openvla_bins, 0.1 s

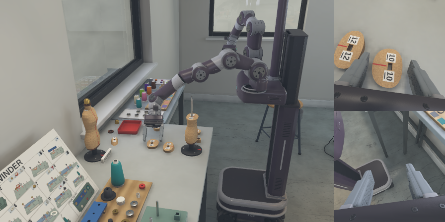R 424 -366 2097, -35 87 -34, -87 -16 46, 60. L -72 140 1462, -5 90 -44, -100 -1 9, 72. Base. Camera 756, -3 -91 -41

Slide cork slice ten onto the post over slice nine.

128 128 128 128 128 128 164 128 131 128 128 128 128 196 128 128 128
